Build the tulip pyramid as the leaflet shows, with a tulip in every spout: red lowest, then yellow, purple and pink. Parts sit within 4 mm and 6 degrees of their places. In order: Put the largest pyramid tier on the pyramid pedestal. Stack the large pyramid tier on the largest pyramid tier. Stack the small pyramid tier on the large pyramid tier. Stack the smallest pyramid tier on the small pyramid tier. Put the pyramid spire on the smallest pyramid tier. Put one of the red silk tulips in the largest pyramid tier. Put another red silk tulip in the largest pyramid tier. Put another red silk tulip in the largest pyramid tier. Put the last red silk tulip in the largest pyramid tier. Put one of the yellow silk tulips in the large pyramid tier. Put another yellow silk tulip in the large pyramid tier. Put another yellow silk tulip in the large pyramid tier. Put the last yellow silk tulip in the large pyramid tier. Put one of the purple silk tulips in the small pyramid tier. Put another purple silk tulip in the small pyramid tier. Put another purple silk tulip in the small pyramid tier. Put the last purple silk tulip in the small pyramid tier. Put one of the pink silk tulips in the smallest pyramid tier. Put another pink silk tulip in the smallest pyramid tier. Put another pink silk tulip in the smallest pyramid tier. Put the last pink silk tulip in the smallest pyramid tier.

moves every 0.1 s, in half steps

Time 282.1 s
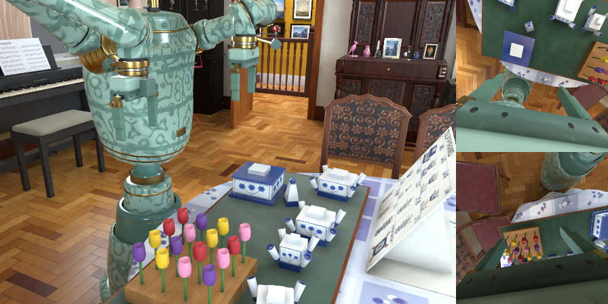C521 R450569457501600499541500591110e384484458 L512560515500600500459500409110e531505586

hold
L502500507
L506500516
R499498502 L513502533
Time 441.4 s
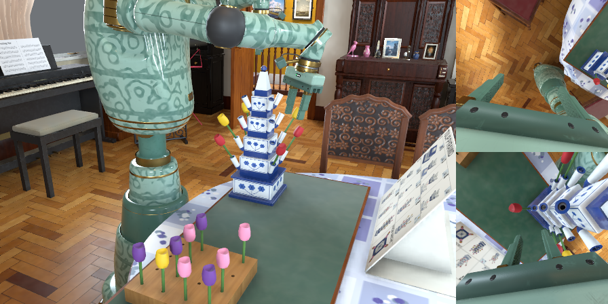C521 R548574511483599501445490583039e498512469 L533543645500600500484500401110e490500702

R445520403497500497500
R443520402
R440518405498500499500
R440518407496500499500
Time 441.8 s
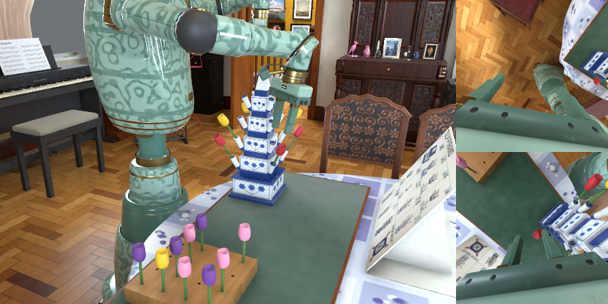C521 R536578491485599500445492583039e483514453 L533543645500600500484500401110e490500702

R437516409497500497500
R437514409
R435514410498498499500
R434514412496498499500
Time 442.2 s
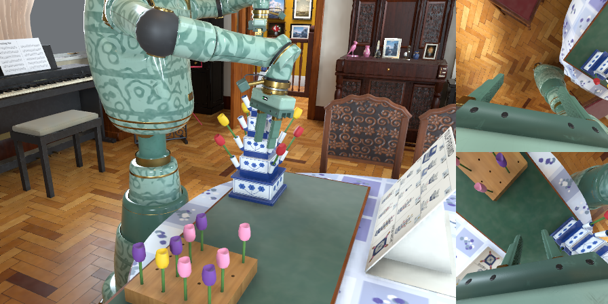C521 R523582471487599498444494583039e465514442 L533543645500600500484500401110e490500702

R432514411497500497500
R432514413
R432514413498500499500
R431516415498500499500
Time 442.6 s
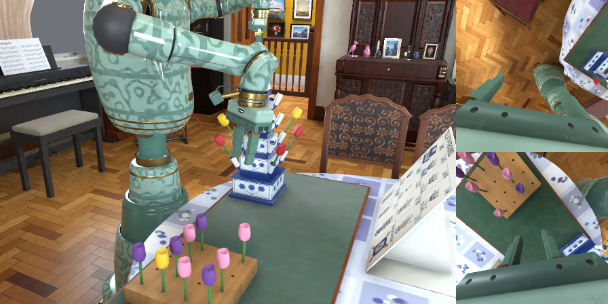C521 R509585453489599497444497583039e447512437 L533543645500600500484500401110e490500702

R431518415499500498500
R431520415499500498500
R432522413
R434524414499500498500
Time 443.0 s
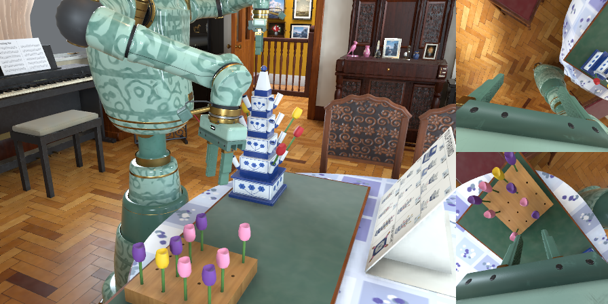C521 R494590434490599496444498583039e432508435 L533543645500600500484500401110e490500702

R436526414
R437530417498500499500
R438534419496500499500
R441536422
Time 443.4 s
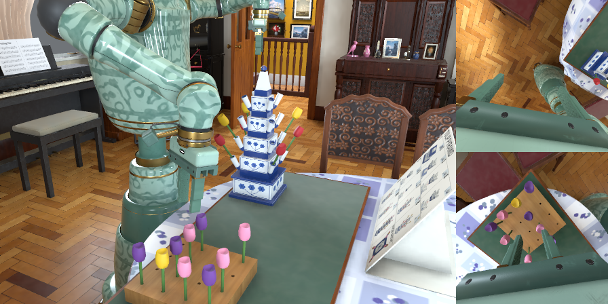C521 R481597416491599495443499582039e425505436 L533543645500600500484500401110e490500702

R447536430
R457534441
R471534458
R481532473
